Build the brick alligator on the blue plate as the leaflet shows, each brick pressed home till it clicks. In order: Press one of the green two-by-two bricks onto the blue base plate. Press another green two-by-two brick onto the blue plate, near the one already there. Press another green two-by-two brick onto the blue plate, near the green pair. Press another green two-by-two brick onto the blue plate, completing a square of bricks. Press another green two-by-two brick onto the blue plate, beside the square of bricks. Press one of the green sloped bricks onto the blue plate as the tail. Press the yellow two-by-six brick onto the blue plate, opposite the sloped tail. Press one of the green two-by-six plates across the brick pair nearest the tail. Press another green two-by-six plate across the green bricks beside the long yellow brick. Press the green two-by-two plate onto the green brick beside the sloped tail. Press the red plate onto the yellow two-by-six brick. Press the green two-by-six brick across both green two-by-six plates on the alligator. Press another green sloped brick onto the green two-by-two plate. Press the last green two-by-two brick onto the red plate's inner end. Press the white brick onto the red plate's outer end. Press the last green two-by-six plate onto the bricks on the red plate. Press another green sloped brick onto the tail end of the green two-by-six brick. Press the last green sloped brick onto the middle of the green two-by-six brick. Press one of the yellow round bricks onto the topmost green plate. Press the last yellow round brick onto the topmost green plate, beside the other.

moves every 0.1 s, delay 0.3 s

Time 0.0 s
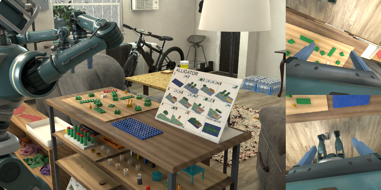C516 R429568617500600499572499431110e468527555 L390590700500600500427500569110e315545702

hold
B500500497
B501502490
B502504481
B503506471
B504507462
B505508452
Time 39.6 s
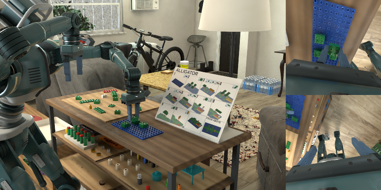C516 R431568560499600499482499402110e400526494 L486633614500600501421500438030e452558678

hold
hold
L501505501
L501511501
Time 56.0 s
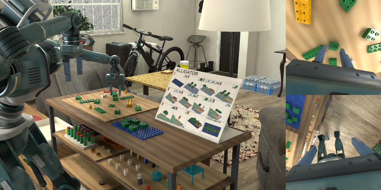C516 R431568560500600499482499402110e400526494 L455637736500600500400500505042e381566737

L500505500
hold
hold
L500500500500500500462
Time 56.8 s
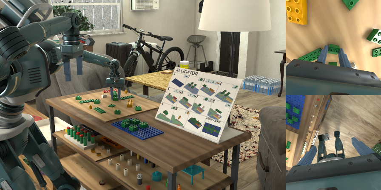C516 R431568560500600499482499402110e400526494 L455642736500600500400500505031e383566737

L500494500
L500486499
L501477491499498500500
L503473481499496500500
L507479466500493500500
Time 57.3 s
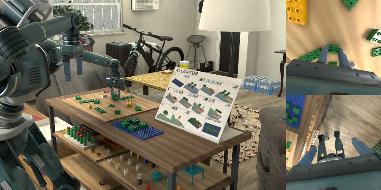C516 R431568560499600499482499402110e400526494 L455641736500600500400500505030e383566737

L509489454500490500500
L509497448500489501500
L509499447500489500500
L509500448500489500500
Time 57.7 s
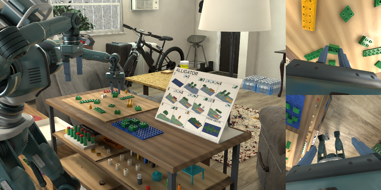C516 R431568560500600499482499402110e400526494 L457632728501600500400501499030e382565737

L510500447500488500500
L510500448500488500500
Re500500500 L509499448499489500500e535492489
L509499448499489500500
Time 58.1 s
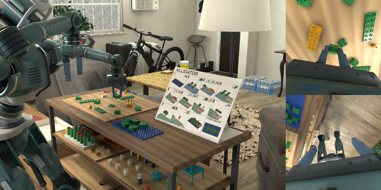C516 R431568560500600499482499402110e400526494 L461631703500600500402500480030e396563735

L510498447500488499500
L509500448500488500500
L509500448499489500500
L509500448499489499500e538493472
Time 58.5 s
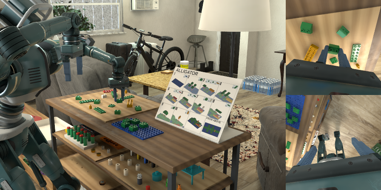C516 R431568560500600499482499402110e400526494 L465630683500600500406500466030e408560731

L509501448500488499500e537493469
L509504451500489500500e536496465
L508507457500491500500
L505510472500494500500
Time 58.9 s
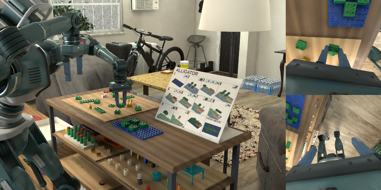C516 R431568560500600499482499402110e400526494 L468630660500600500413500450030e426558720

L502511486499497500500
L501507495
L501502499500499499500
hold
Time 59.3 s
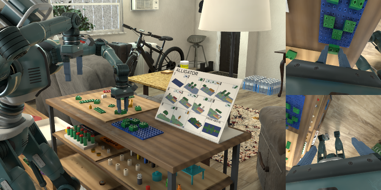C516 R431568560499600499482499402110e400526494 L471633642500600501421500439030e439557707

L499500500500500500500
L500501500
L500506500
L500511500
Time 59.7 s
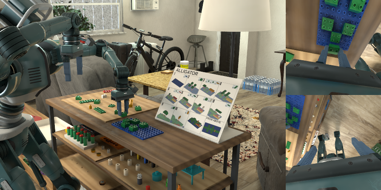C516 R431568560500600499482499402110e400526494 L472635641500600500422500437030e439558706

L500513500
L501512500
L501509499
L501506499
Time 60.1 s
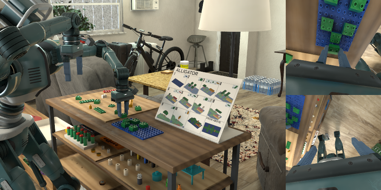C516 R431568560500600499482499402110e400526494 L472638641500600500422500438030e440560705

L501504499
L500504500
hold
hold
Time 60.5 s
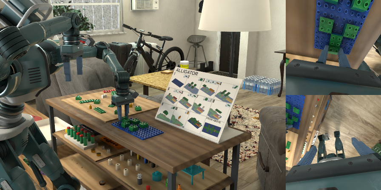C516 R431568560500600499482499402110e400526494 L472642641500600500422500438030e440561704

L500505500
L500508500
L500511500
L500511500
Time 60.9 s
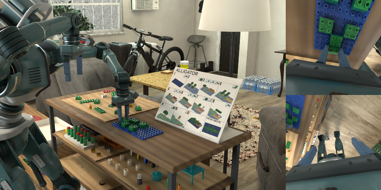C516 R431568560500600499482499402110e400526494 L472642641500600500422500438030e441561704

L500512501
hold
L499508501
L499505500
L499504500
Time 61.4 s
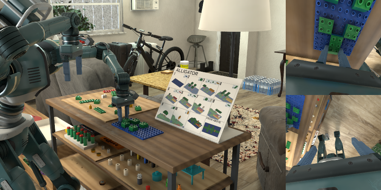C516 R430568560500600499482499402110e400526494 L472643641500600500422500437030e441562704

hold
hold
L500502500500500500505
L500500500500500500510
L500500500500500500509
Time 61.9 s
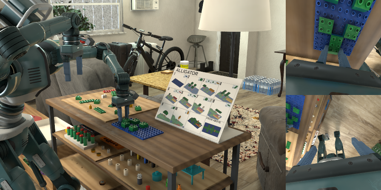C516 R431568560500600499482499402110e400526494 L472643641500600500422500437030e441562704

L499498500
L500492500
L500485503500501500500
L501479515500504500500
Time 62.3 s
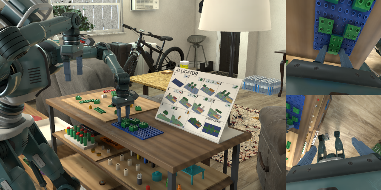C516 R431568560499600499482499402110e400526494 L472643641500600500422500437039e441562704

L503477530500508500507
L504483544500513500500e475491528
L505491553500515500500
L505496556500516501500
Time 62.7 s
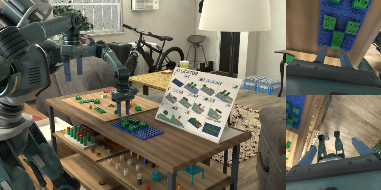C516 R431568560499600499482499402110e400526494 L472636645500600500419500441039e438560707

L505498556500516501500
L505499556500516500500
L505499556500516500500
L505498557501517500500
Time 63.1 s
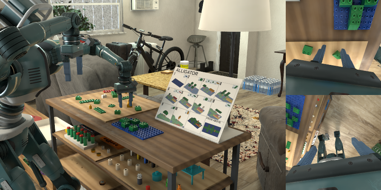C516 R431568560500600499482499402110e400526494 L475632668500600500408500460046e426558720

L505499555501517500500
L505503554500516500500
L504506548500514500500
L503510534501509500500
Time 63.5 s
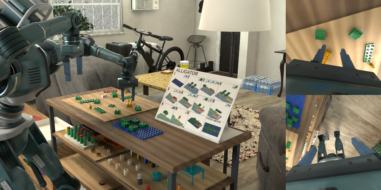C516 R431568560500600499482499402110e400526494 L477631692500600500401500484046e414560728

L502511517501505500500
L501508506
hold
hold
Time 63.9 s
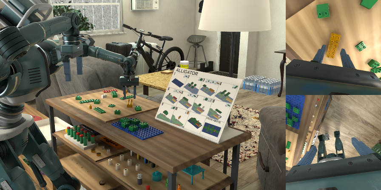C516 R431568560500600499482499402110e400526494 L478635710500600500400500500046e408562731

hold
L500506499
L500513499e504499499
L500515500e504499499
L500513500500501500491e503500499
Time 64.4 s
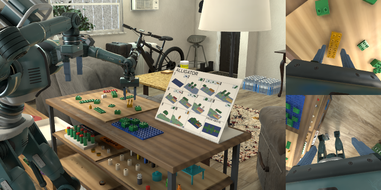C516 R431568560500600499482499402110e400526494 L479636710500600500400500502046e408562731

L500508500e502502500
L500504500e501500500
hold
L500501500
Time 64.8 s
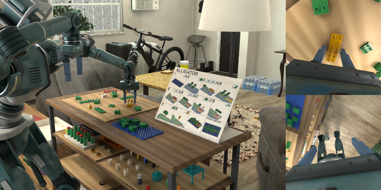C516 R431568560499600499482499402110e400526494 L479641710500600500400500502046e410562730

hold
L500500500500500500462
hold
hold
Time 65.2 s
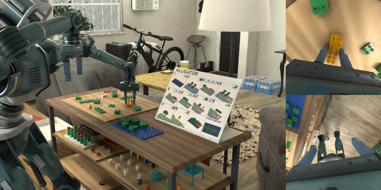C516 R431568560500600499482499402110e400526494 L479642710500600500400500502037e410562730

hold
L500497500
L500491499500499500500
L501482492500498500500
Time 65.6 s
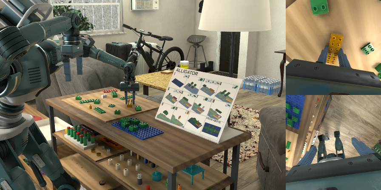C516 R431568560499600499482499402110e400526494 L479643710500600500400500502030e410562730

L504475480500496500500
L508477467500494500500
L510486457500492500500
L511493451500491500500
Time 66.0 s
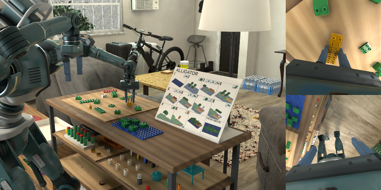C516 R431568560499600499482499402110e400526494 L479639709500600500400500501030e410562730

L511497448500491500500e529493481
L511498448500491500500e532492477
L512498447499490500500
L512499449499490500500
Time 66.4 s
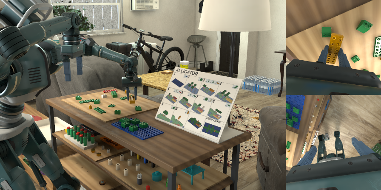C516 R431568560499600499482499402110e400526494 L483631689500600500401500488030e421559724

L512500449500490500500
L511499448500491500500
L511499447500491499500
L512499448500490499500e525497463
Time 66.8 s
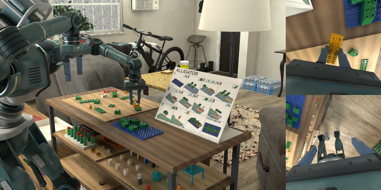C516 R431568560500600499482499402110e400526494 L488631669500600500403500475030e431557715

L512499449500490500500e522497462
L511498449499491500500e521499459
L511499449500491499500
L511499449500490499500
